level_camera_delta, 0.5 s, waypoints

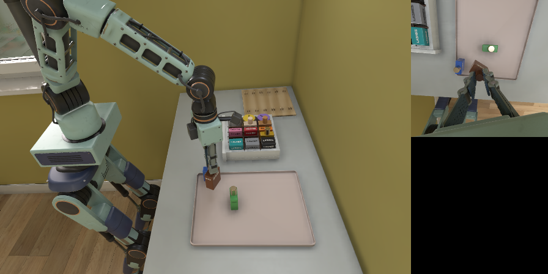R -41 605 573, 0 100 0, 30 0 -95, 19. Base. Camera 1589, -6 65 76, 100 10 0

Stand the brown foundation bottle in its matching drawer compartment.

R545459642500567501495 B500500500
